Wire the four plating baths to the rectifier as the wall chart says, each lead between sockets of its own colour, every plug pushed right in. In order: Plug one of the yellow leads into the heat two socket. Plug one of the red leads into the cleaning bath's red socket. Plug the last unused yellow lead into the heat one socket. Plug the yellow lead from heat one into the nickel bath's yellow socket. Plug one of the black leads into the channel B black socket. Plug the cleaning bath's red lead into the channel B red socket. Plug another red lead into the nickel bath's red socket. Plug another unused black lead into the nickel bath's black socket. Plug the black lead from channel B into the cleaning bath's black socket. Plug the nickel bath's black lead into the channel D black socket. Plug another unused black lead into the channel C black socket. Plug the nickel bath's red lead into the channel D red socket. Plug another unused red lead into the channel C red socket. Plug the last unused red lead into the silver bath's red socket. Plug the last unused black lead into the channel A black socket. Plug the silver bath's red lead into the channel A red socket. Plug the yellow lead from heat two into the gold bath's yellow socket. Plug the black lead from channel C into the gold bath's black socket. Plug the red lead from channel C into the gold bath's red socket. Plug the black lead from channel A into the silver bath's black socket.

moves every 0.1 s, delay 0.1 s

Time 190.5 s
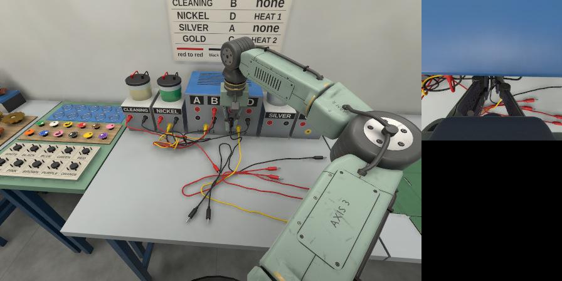C541 R522600390501600509600500493011e567552307

R501499511
hold
hold
R500500502e501496497
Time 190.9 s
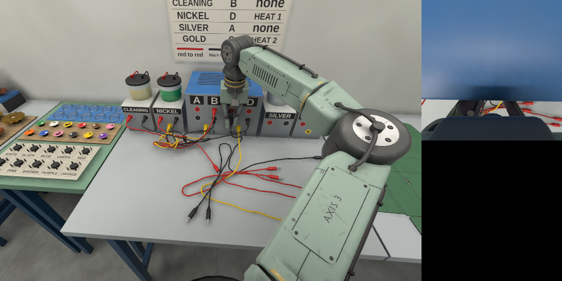C541 R522600393501600508600500493011e565552309

R500500500
R500500499
hold
hold
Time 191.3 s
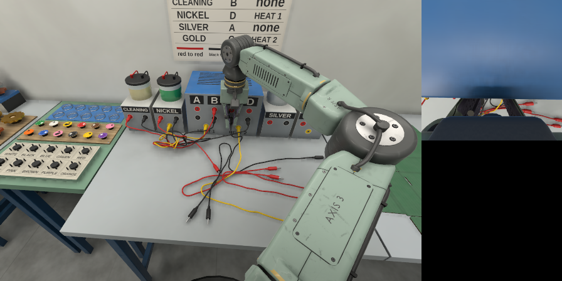C541 R522600392501600509600500493011e565551308

R500499499500500500510
R500499499500500500508
hold
hold
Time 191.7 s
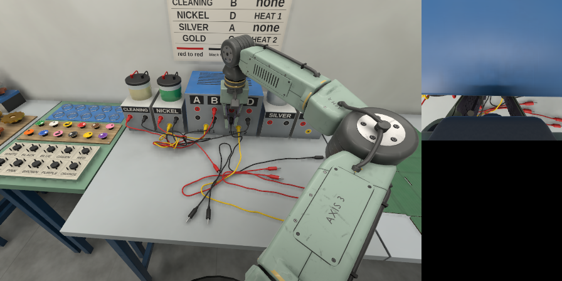C541 R522599392501600509600500493018e565551308

hold
hold
R500486500
R499472497500499500500
R497467484499494500500
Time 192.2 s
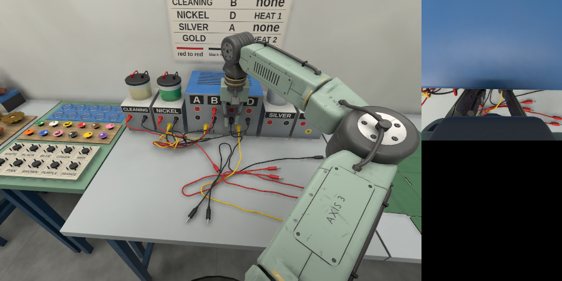C541 R522596392501600510600500493019e565550308

R493473471498489500529e506484486
R480484467497486500500
R465493471496485499500
R455503478495485499500
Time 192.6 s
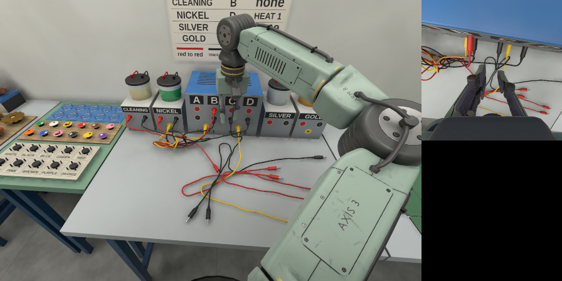C541 R516586381500600507600500509027e566545304

R456506483496483499500e486501515
R470505488498468499500e491504511
R488502495499452499500e498510507
R499501499499444499500e501515506
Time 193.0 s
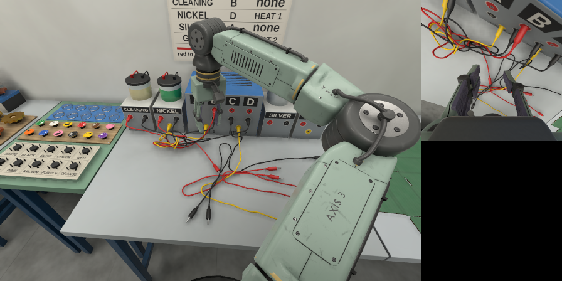C541 R502588375500600503590498544048e562545309

R501501501500442499500
R500500500500442499500e501514505
R500500500500442499500e500502501
R500500500500442499500e500496498
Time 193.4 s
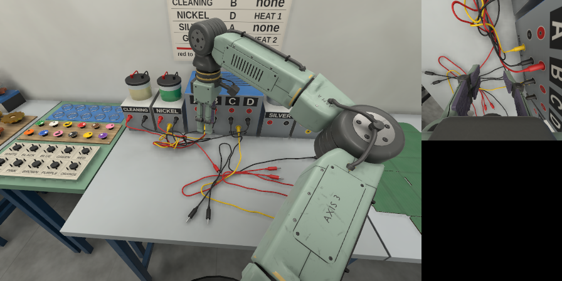C541 R502588375499600502529498596048e562552311

R500500500501441499500
R500500500501442499500e500500500
R500501500501441499500e500494498
R500500500501442498500
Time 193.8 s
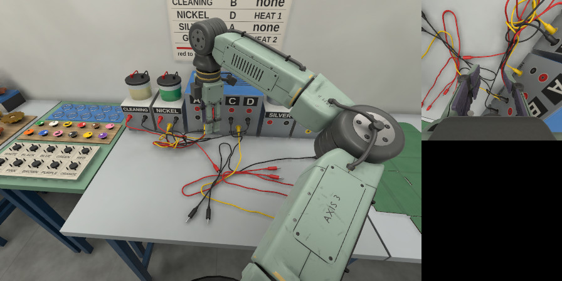C541 R502588375499600502448497586048e562552311

R500500500500442498500e499500501
R500500500500442499500e499497500
R501499500500442499500e500500500
R500499500501442499500
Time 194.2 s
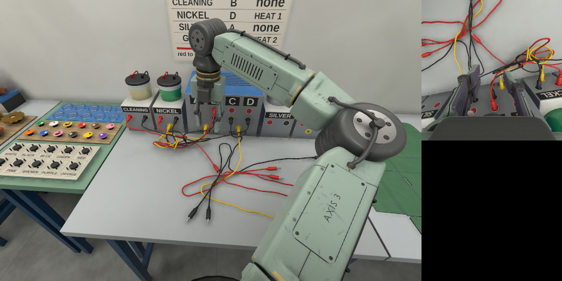C541 R502588375499600502402499519048e562550311

R499502499500445499500e499511505
R495511493498461499500
R491519488497480499500e501503500
R494520489498493499500e503497496
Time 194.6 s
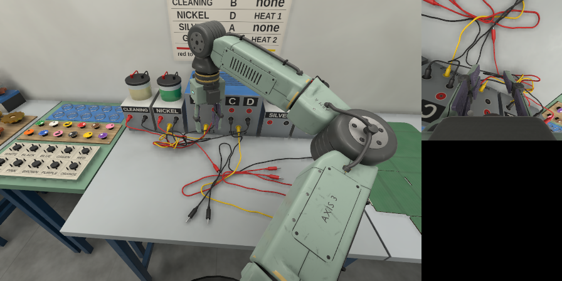C541 R500591374500600500410500456048e562554312

R500513493e505493493
R502507496
R501503498
hold
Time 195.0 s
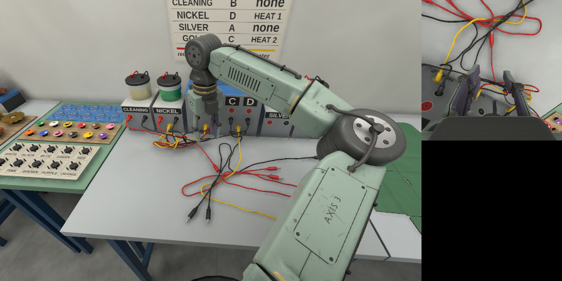C541 R500596371500600499412500453048e564553311

hold
R504506492500500500469
R509514485
R511525482
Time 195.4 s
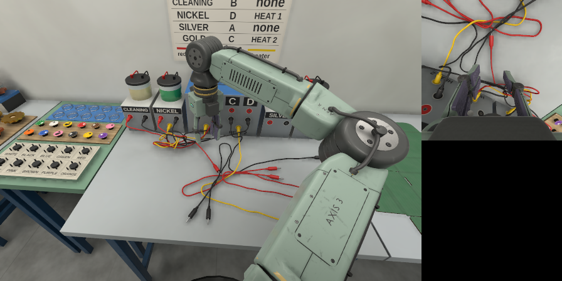C541 R501598369500600499412500453046e565554310

R510532484e516516488
R506537491e512517492
R503537496500501500500e507515496
R500528500
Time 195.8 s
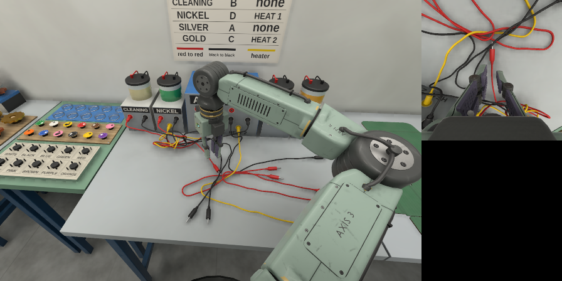C541 R504611364500600499412500453017e571560305

R500517499
R502507496
R505502492
R506500490
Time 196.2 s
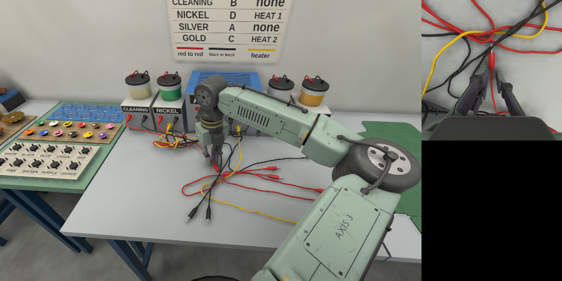C541 R505617362500600499411500454017e572564304

R505500490
R503500493
R501500498
R500501500
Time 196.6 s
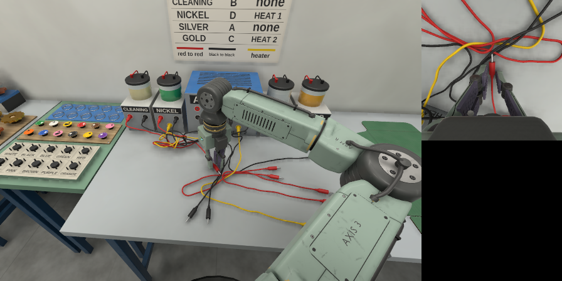C541 R506617359500600500411500454017e575564301

hold
hold
hold
R500500500500500500483
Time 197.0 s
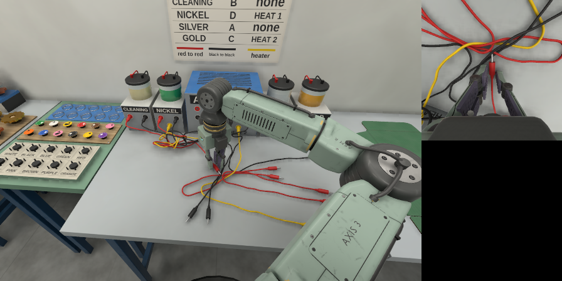C541 R506617359500600499411500454017e575564301

hold
hold
hold
hold
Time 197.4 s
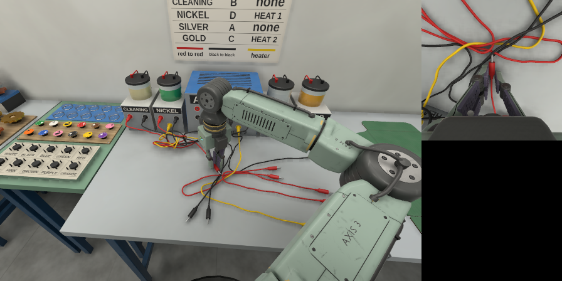C541 R506617359500600499411500454011e575564301

hold
hold
hold
R492492506
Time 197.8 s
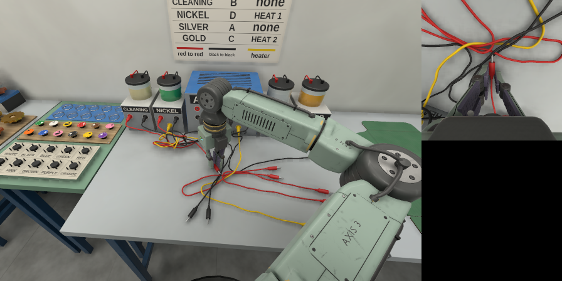C541 R506617359500600499411500454011e575564301

R485481510500501500500e487487513
R486465507500508500500e487478510
R493456501500517500500e491472502
R498467498500534500500e495475497
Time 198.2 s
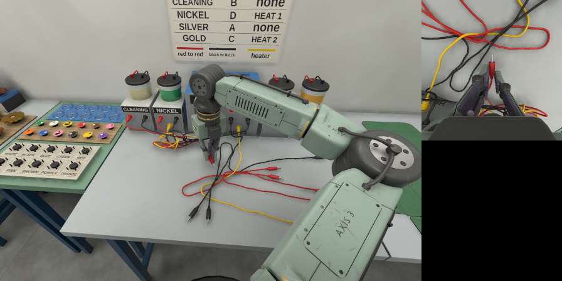C541 R502608362500600499408500461011e571560305

R499486499500549500500e497479495
R500500500500557500500e498484495
R500501500500557500500e498483494
R500500500500559500500
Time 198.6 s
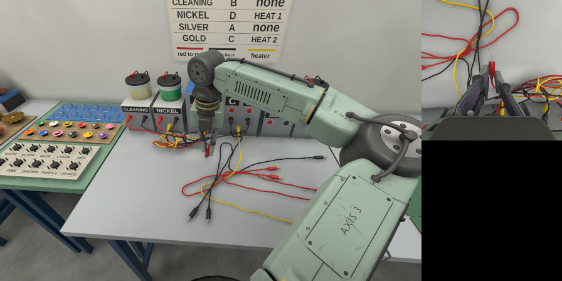C541 R501602361500600499404500527011e569551303

R500500500500559500500e499491497
R501500500500558499500e500497499
R501500500500558499500
R500500500500558499500e500502501
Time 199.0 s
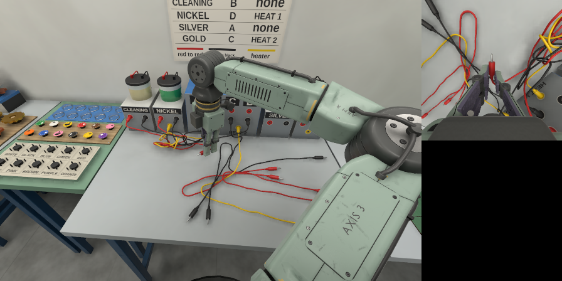C541 R502602361500600499455501590011e569547302

R500500500500559500500
R500500500500558500500e501504501
R500500500500559499500
R500500500500559499500e500502501
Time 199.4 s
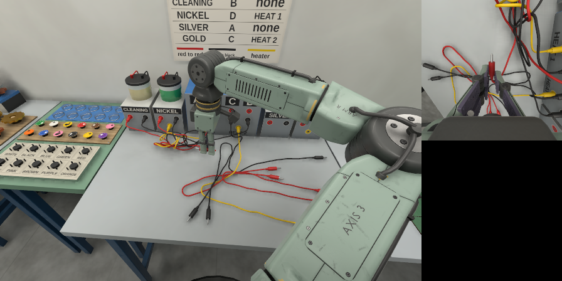C541 R502602361500600499536501593011e569547302

R502497500500556499500
R510480501500544500500
R520464503501529500500
R532464511501521501500
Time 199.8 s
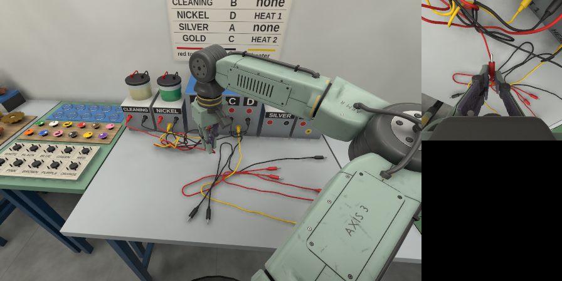C541 R504597362500600500587500549011e569545301

R542477519501519501500
R548486525500519500500
R549488526501520499500e502496494
R548488527501520499500e499494496
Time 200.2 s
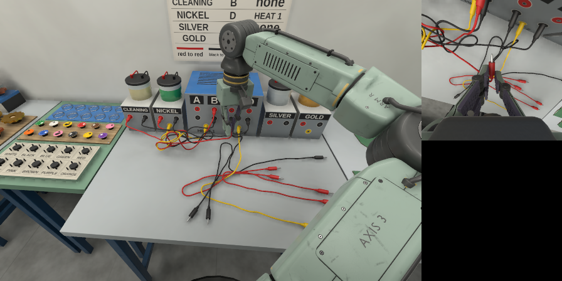C541 R521587369499600500597501522011e571542295

R544491528502519499500e497495500
R530501528502516499500
R515511526501512499500
R504514519501507499500
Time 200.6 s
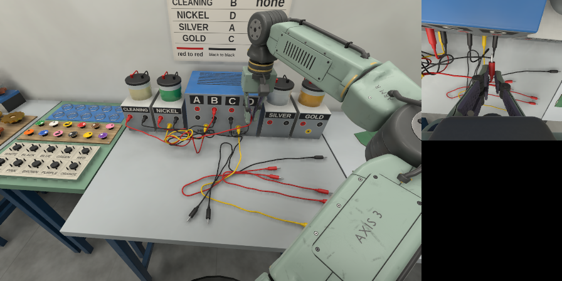C541 R536585381499600502600501497011e570541296

R501512511
R500506504
R500503501
hold
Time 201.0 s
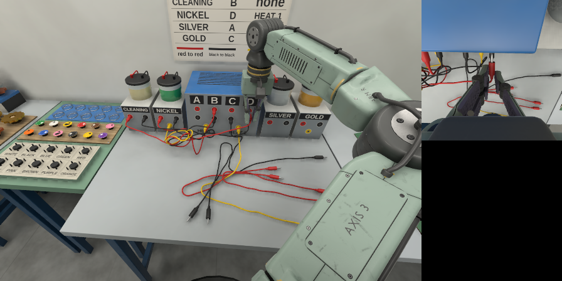C541 R537589385500600503600500493011e569543300

hold
hold
R501500504
R501500507499501500500
R501500510
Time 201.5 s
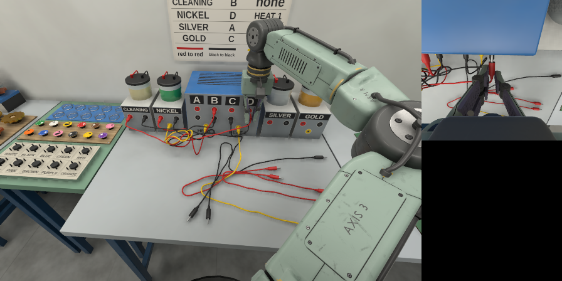C541 R537590386500600503600500493011e569544300

R501500510
R501500510501500499500
R501500512
R501500513
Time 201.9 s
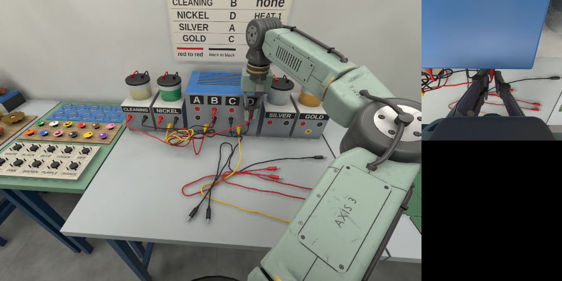C541 R537590389500600502600500492011e566544304

R502500511e494499506
R501501510e496498503
Re499498500
R501501503
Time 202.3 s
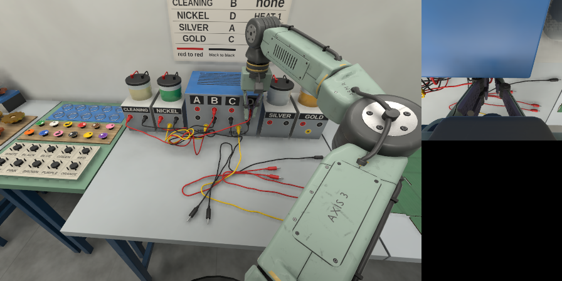C541 R538590392500600501600500492011e564545307

R501501500
hold
hold
R500500501500500500510
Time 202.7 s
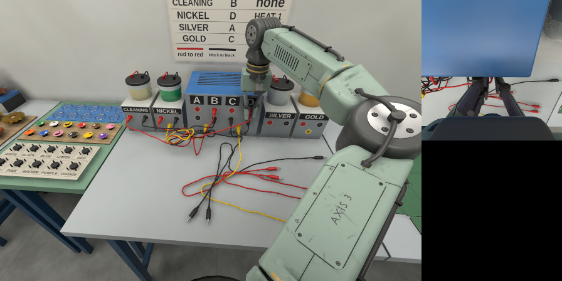C541 R538590391501600502600500492011e565544305

R500500501500500500508
hold
hold
hold
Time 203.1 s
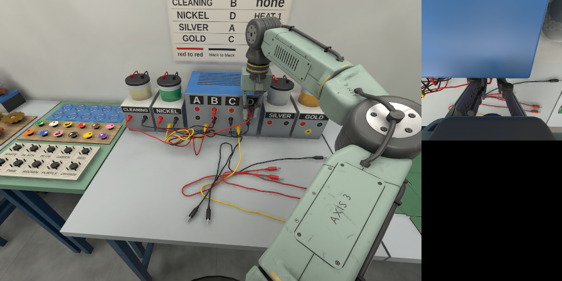C541 R538590391500600502600500492019e565544305

hold
R500485499
R500472496500502500500
R500468481500508500500e503481484
R503478465500515500529e514480470
